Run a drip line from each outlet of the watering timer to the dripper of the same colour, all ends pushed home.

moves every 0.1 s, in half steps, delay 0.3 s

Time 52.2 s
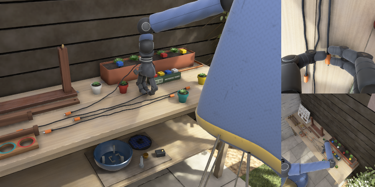C529 R518668566506599490443511581005t500485657i515508660m485515659e613543575

hold
R501496498
hold
hold
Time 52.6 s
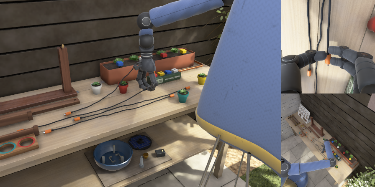C529 R517662566506599490443512581005t500485657i515508660m485515659e613537577

hold
R501476498500502500500
R501452498502506501500e502466507
R502424501505520504500e519442512
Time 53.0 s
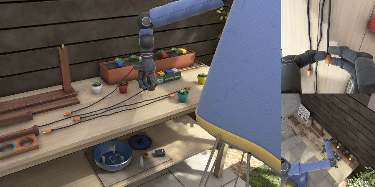C529 R518662566506599490443512581005t500485657i515508660m485515659e613537577

R504408501510530508500e544460509
R506432502508524507500e542486503
R506468502505512504500
R500486500505506504500
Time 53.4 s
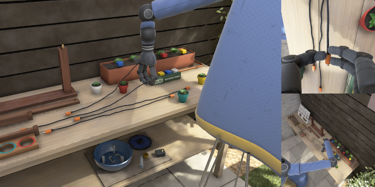C529 R518650567503600493452508587005t500485657i515508660m485515659e615529578

R500488500504506506500
R502488501502506505500
R504486501502506505500
R503484499504506506500
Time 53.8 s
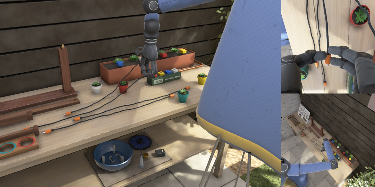C529 R518643567498600497460502592005t500485657i515508660m485515659e622527579

R503486499504506506500
R502486501504506506500
R502486501504506506500
R503486499504504506500
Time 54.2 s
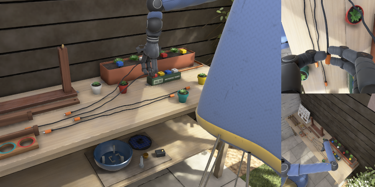C529 R519641568493600501465497594005t500485657i515508660m485515659e627526579

R502486501504504506500
R502486501504506506500
R503486499504506506500
R502486501502506505500
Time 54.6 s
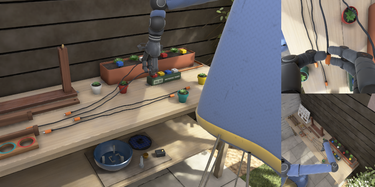C529 R519638569489599504469493595005t500485657i515508660m485515659e632525578

R502486501503506503500
R503486499505506504500
R501486498504506506500
R497488497504506506500e522536494
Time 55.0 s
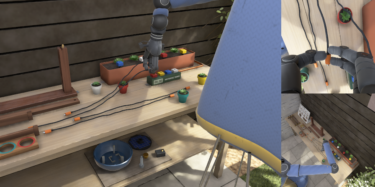C529 R519636570486599506473490596005t500485657i515508660m485515659e634525578

R499488497504504506500e527570487
R506488502504506506500e531580482
R508486507505508508500e534574479
R507486509505510510500e541568477
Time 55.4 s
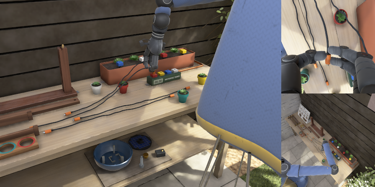C529 R519634570483598510478486596005t500485657i515508660m485515659e637527578

R507486509506510511500e541562477
R506488511508510512500e542560476
R505488510506510513500e542552476
R505488510506510513500e541540477
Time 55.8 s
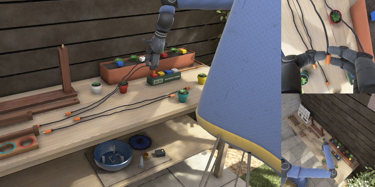C529 R520631572477596515485482597005t500485657i515508660m485515659e645543573

R505488508508508514500e540530479
R507488509508508514500e540520481
R507486509506510513500e541514484
R507486509506510513500e540506486
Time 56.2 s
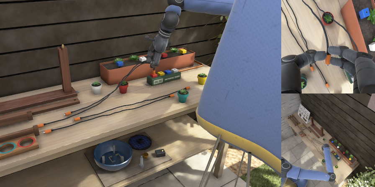C529 R521629575470593521494476597005t500485657i515508660m485515659e653554568

R505488508506510513500
R506488511507510516500
R510488519508512523500
R515490527509516531500
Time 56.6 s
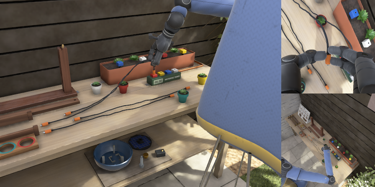C529 R523627578463589527503472596005t500485657i515508660m485515659e660557565

R517490533510518536500
R517490534510518536500
R517492534510518536500
R515496534509516538500
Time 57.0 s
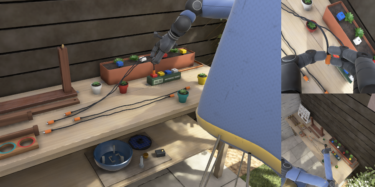C529 R525625585450577539522468592005t500485657i515508660m485515659e679554559

R515498534509512538500
R517500534509510538500
R518502535508512540500
R516506536508512540500
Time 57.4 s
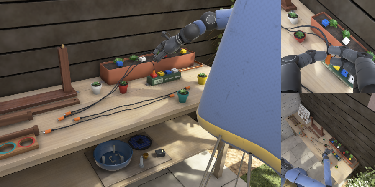C529 R527624592439563549539470587005t500485657i515508660m485515659e690550555

R519518546510510547500
R523530556509510555500e502572467
R526538560510510557500e489596461
R523556552512508552500e473620453
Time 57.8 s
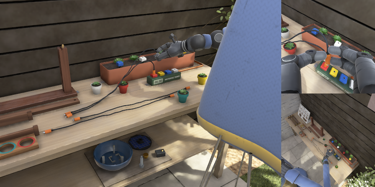C529 R531626603427537558555481581004t500485657i515508660m485515659e698554548

R519580540511506543500e460632448
R512578524508504529500e461606457
R504558506
R501530498
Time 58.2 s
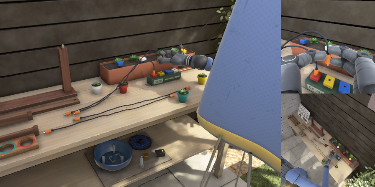C529 R535635614423509563563497578005t500485657i515508660m485515659e696569542

R500510496
hold
hold
hold
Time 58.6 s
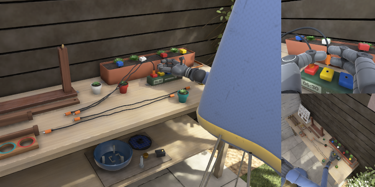C529 R537646616423500564564500577005t500485657i515508660m485515659e690584536

hold
R501506498500500504500
R501516498502500507500
R501520498
R501514498
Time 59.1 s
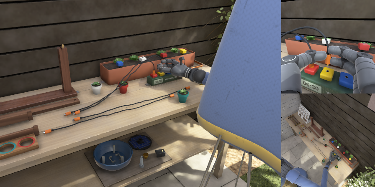C529 R537647616423499564564501577005t500485657i515508660m485515659e689585535

R499510497
R499506497
R501502498
hold
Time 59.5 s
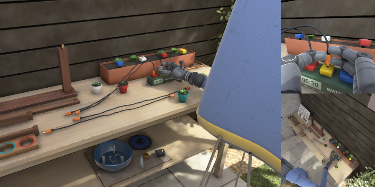C529 R537651616423498564564502577005t500485657i515508660m485515659e688589534

hold
R501506498
R501512496
R501518496
R501522496498500499500
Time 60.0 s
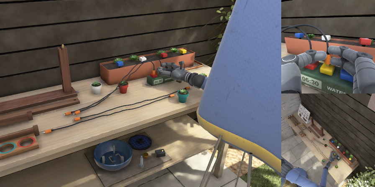C529 R537651616423498564564502577004t500485657i515508660m485515659e687590533

R502528494497500497500
R502530494
R502530494t500518489i500484491m500485492
hold
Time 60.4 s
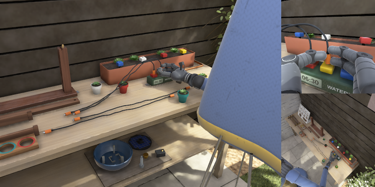C529 R537652616423498564564502577005t500485657i515508660m485515659e687591532

hold
R501512496498498506500t500516490i500487492m500487493
R501498498499498508500t500507496i500497496m500495497e496506499
R501496498t500496500i500509500m500504500
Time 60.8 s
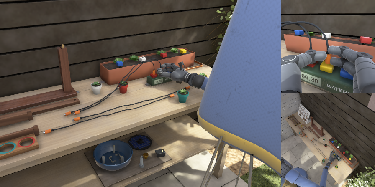C529 R537653616423500564564499577004t500485657i515508660m485515659e687590533

Rt500492501i500513500m500507500
Rt500491502i500514501m500508501
R504498495t500492502i500508501m500507501
R513498490t500497500m500506501
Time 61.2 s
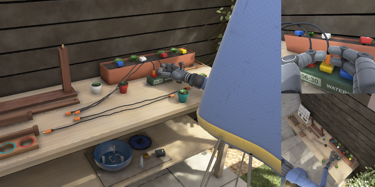C529 R537653616423499564564500577006t500484657i515510659m485516659e687589534

R520498482t500500499m500505501
R529496475t500502500
R533494470t500501500
R521494478m500500501
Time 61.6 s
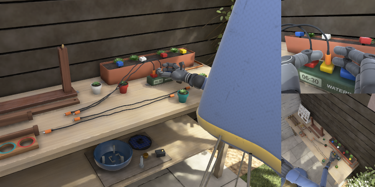C529 R537652615423498564564501577025t500475659i515522660m485522660e688589533

R507494492m500498500
Rm500497499
Rm500497499
R498496499
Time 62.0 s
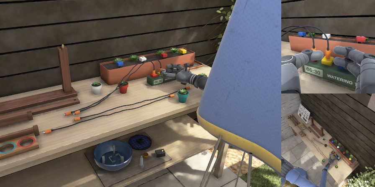C529 R543652611423498563563502577025t500477658i515522660m485525661e693587532

R488498508501500498500
R476498517501502496500
R472498521502502494500
R475498520502500494500e478504513
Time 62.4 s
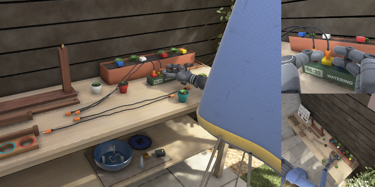C529 R543652611423498563563502577023t500477658i515522660m485522660e692587532

R485498511e486500509
hold
hold
hold
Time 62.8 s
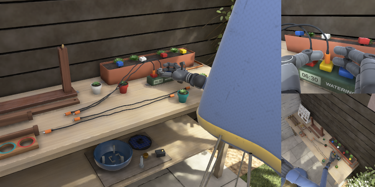C529 R537652616423499564564499577023t500477658i515522660m485522660e688589534

Rt500503500i500496500m500496500
Rt500504500i500495500m500495500
Rt500504500i500495500m500495500
Rt500504500i500495500m500495500
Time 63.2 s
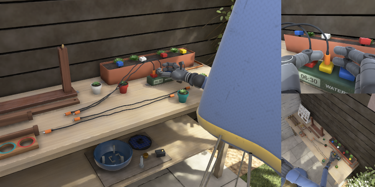C529 R537652616423499564564499577023t500477658i515522660m485522660e688589534

Ri500495500m500495500
Rt500503500i500495500m500495500
Rt500498500i500495500m500500499
Ri500495500m500501500
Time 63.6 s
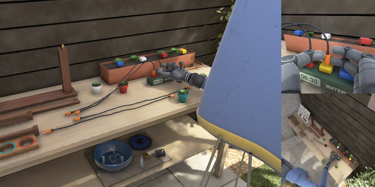C529 R537652616423500564564499577013t500481659i515516660m485516660e688589534

Ri500495500
Rt500501500i500500499m500499500
Rt500509496i500495497m500493497
Rt500516491i500490493m500487493
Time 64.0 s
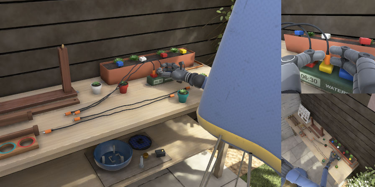C529 R537652616423500564564499577011t500480659i515511660m485516660e688589534

Rt500520488i500486491m500484491
Rt500518489i500486492m500484491
hold
Rt500517490
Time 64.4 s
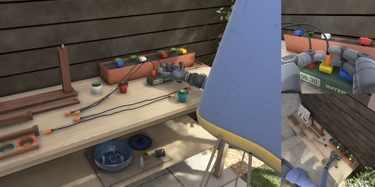C529 R537652616423500564564499577005t500484657i515508659m485514660e688589534

Ri500486492m500483492
hold
Rt500518489i500485491m500483491
hold
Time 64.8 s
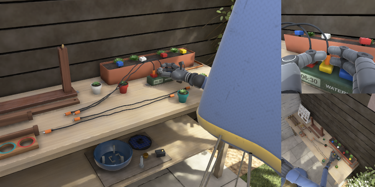C529 R537652616423499564564499577004t500485657i515508659m485514660e688589534

R500500496
R501504496
R501510496
R501514496499500497500
R502518494
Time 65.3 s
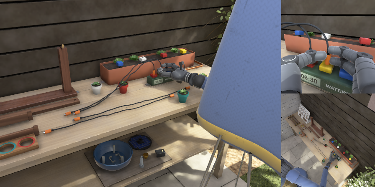C529 R537652616423499564564499577004t500485658i515508659m485514660e688589534

R502520494497500497500
hold
hold
R500510496500500500500
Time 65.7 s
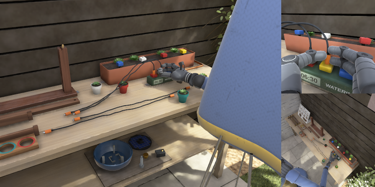C529 R537653616423500564564498577004t500485658i515508659m485514660e687589533

R499500497501500503500t500512492i500491494m500488493
Rt500501498i500504498m500499497
R501500498t500492502i500512501m500507500
R501500496t500491502i500514501m500508500
